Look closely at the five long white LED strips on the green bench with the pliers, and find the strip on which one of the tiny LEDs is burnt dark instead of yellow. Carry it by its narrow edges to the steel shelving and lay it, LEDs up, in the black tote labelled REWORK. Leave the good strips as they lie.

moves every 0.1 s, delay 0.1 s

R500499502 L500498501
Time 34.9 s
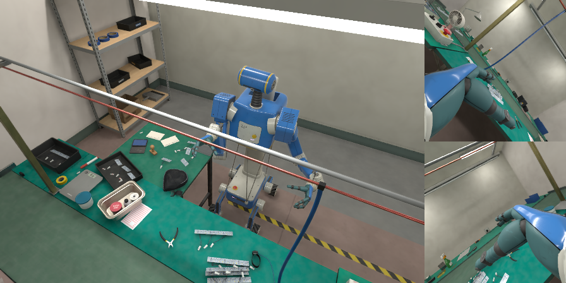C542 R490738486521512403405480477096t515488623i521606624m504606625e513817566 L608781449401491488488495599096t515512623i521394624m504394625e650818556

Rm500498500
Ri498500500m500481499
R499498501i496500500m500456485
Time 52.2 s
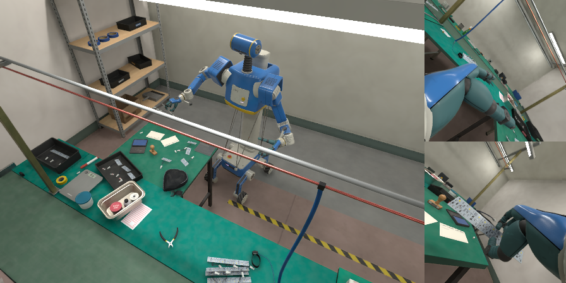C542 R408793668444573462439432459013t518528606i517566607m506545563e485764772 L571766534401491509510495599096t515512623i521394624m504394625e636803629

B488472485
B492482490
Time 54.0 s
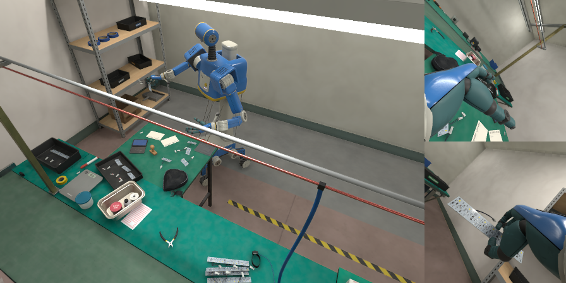C542 R348793777434573485428432483013t518528606i517566607m506545563e455764850 L453766593411491544544495590096t515512623i521394624m504394625e543803661

B521436457
B520440460
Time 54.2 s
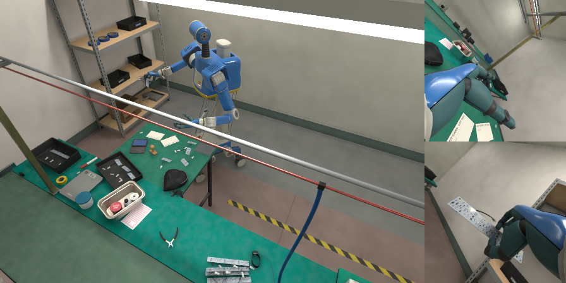C542 R342793792433574488428432487013t518528606i517566607m506545563e454764856 L438766604413491548549495587096t515512623i521394624m504394625e536803665

B518446464
B517452467
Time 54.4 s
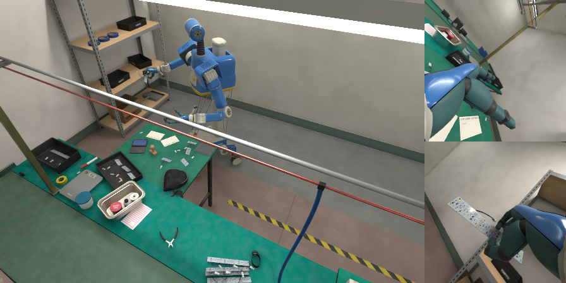C542 R334793816433574493427432493013t518528606i517566607m506545563e451764874 L416766621417491554555495583096t515512623i521394624m504394625e515803676

B515457471
B513464476
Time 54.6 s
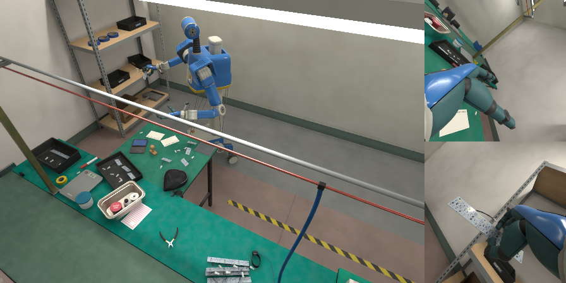C542 R331793831432573496427432496013t518528606i517566607m506545563e450764883 L403766633419491558559495581096t515512623i521394624m504394625e505803682

B510472481
Rt500507497i501494498 B507480486
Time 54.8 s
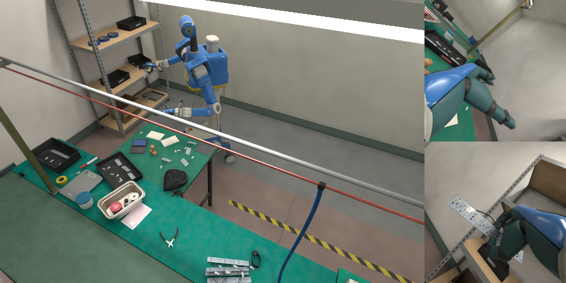C542 R328793842432573498427432499013t518528606i517566607m506545563e449764889 L394766641421491561561495579096t515512623i521394624m504394625e499803687

B504488492
B502495496
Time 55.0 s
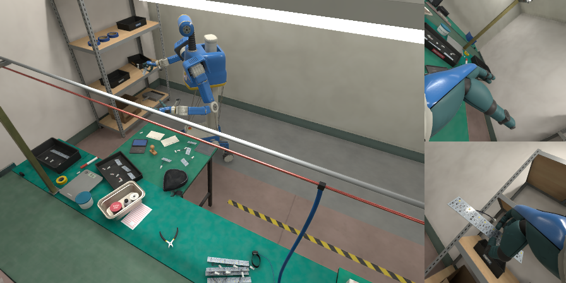C542 R328793847432574500426432500013t518528606i517566607m506545563e449764891 L390766645422491562563495578096t515512623i521394624m504394625e497803688

B504496496
B510492492
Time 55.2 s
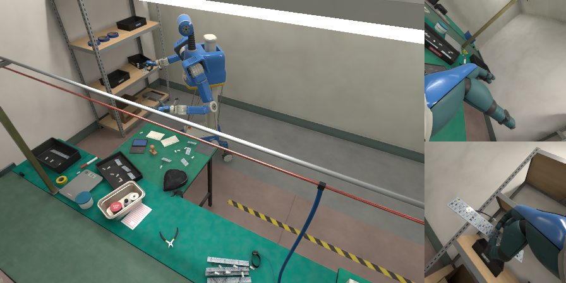C542 R327793849432573500427432500013t517528606i517566607m506545563e449764892 L388766647423491563563495577096t515512623i521394624m504394625e495803689

B518485486
B524479480
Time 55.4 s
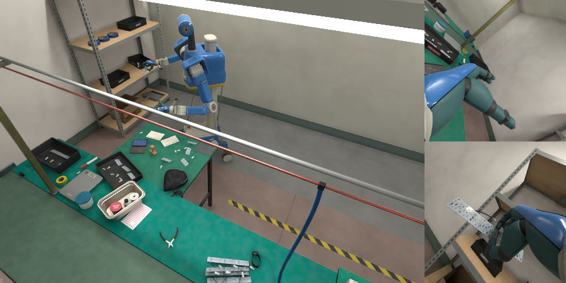C542 R327791850432573501427432500013t517528606i517566607m506545563e448764893 L386766647423490563564495577096t515512623i521394624m504394625e492803690

B530473474
B535468470
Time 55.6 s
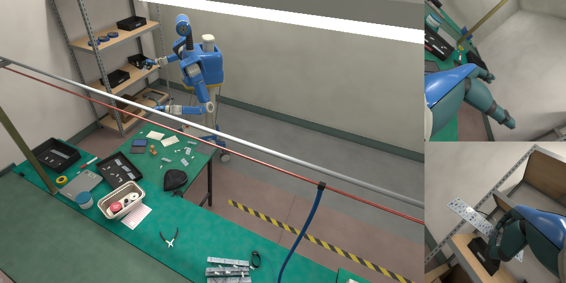C542 R324792857432573503427432503013t517528606i517566607m506545563e446764897 L377767652425490566566495575096t515512623i521394624m504394625e484803692

B540463466
B543461462
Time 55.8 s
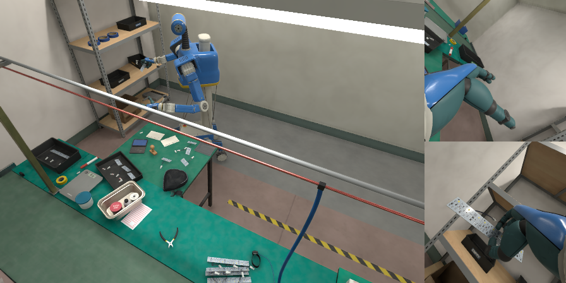C542 R319792868432573506427432506013t517528606i517566607m506545563e443764902 L362766662428490569570495572096t515512623i521394624m504394625e472803696

B547458459
B550455456
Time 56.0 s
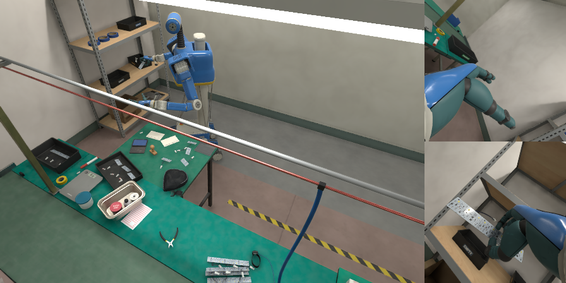C542 R312792886433573511428432511013t517528606i517566607m506545563e437764913 L341766677433491574574495567096t515512623i521394624m504394625e448803705

B551453455
B551452455
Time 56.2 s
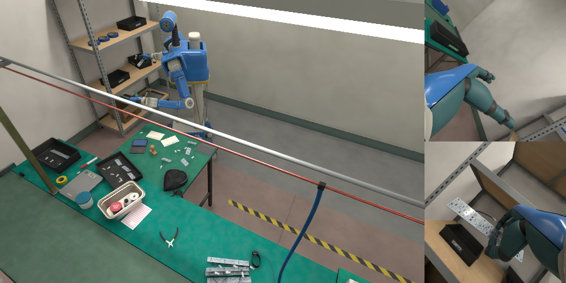C542 R306792903434573515428432516013t517528606i517566607m506545563e434764921 L322766692438491578579495562096t515512623i521394624m504394625e431803713

B553451454
B552452454
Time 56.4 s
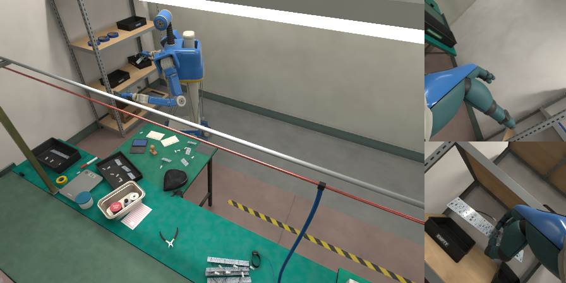C542 R302792920435573520430432521013t517528606i517566607m506545563e431764930 L303766709444491582583495556096t515512623i521394624m504394625e414803723

B551453455
B548456458
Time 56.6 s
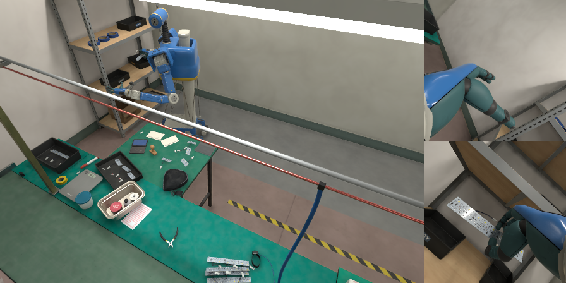C542 R300792934436573523431432524013t517528606i517566607m506545563e429764935 L290766723448491585585495552096t515512623i521394624m504394625e405803728

B544460461
B540463464
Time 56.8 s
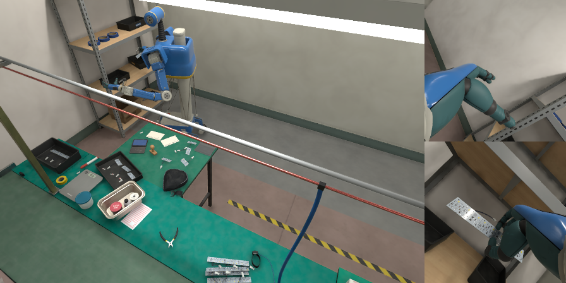C542 R298793956438574528433432530013t517528606i517566607m506545563e427764948 L271766746455491589589495545096t515512623i521394624m504394625e384803744

B536467468
B532472473
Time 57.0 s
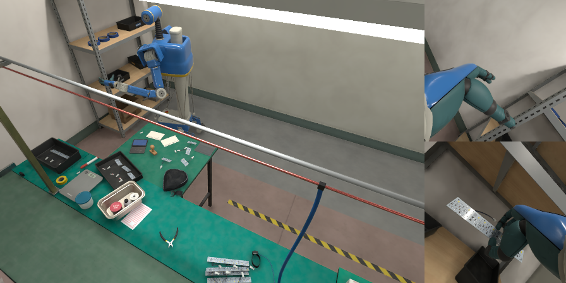C542 R298793969440573531435432533013t517528606i517566607m506545563e426764954 L260766762460491591591495540096t515512623i521394624m504394625e373803753

B526477478
B519482483
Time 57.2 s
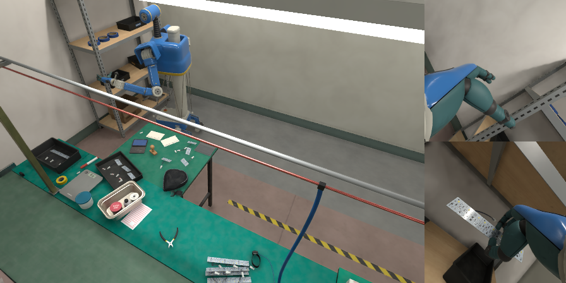C542 R298793980441573533436432536013t517528606i517566607m506545563e425764959 L252766774463491593593495537096t515512623i521394624m504394625e365803760

B513489489
B507495494
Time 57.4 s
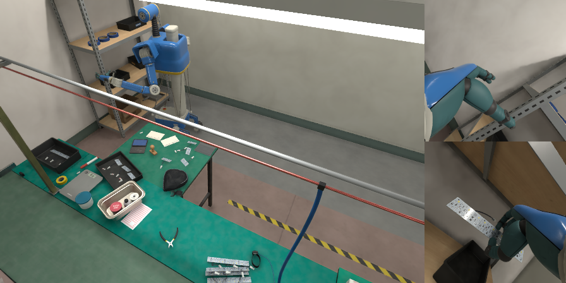C542 R298793986442574534437432537013t517528606i517566607m506545563e425764962 L248766781465491593594495534096t515512623i521394624m504394625e361803764

hold
hold
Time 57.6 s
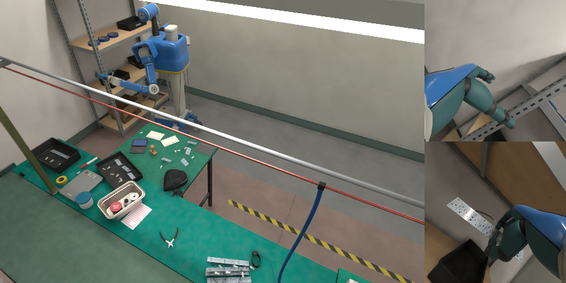C542 R298793988442574535437432538013t517528606i517566607m506545563e425764962 L247766783466491594594495534096t515512623i521394624m504394625e361803764

hold
hold
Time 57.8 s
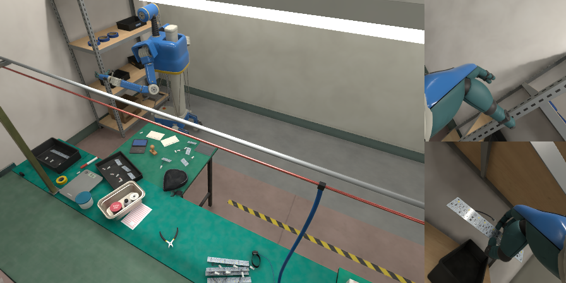C542 R299792986442573535437432538013t517528606i517566607m506545563e425764962 L247766782466491593594495534096t515512623i521394624m504394625e361803764

hold
B501498501
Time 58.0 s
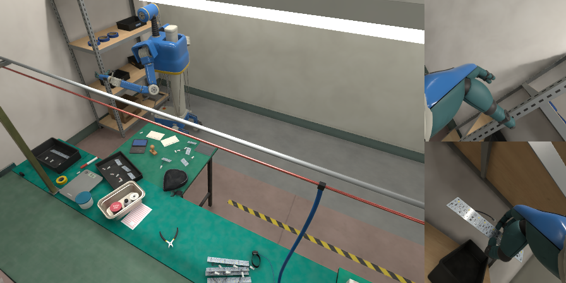C542 R298792987442573535437432538013t517528606i517566607m506545563e425764962 L247766782466491593594495534096t515512623i521394624m504394625e361803764

B508491508
B519480519
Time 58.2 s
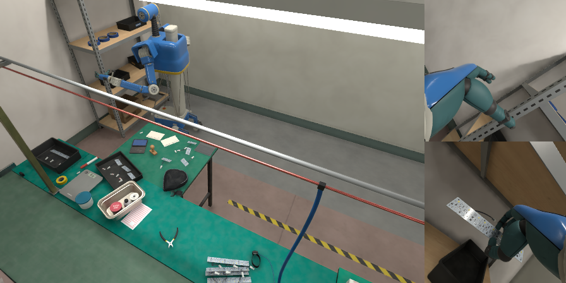C542 R298792987442573535437432538013t517528606i517566607m506545563e425764962 L247766782466491593594495534096t515512623i521394624m504394625e361803764

B527471527
B528469528
